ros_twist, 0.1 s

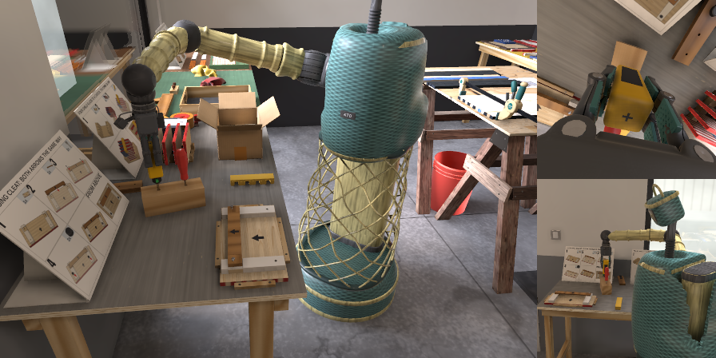R 835 -356 184, 0 0 -100, -60 -80 0, 42. Base. Camera 1473 479 695, -72 -47 -51, -55 83 0

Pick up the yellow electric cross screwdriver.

twist: {linear: {x: -0.002, y: -0.003, z: 0.128}, angular: {x: 0.00, y: 0.00, z: 0.00}}
gripper: {position: 0.032}
cmd_vel: {linear: {x: 0.000, y: 0.000}, angular: {z: 0.00}}
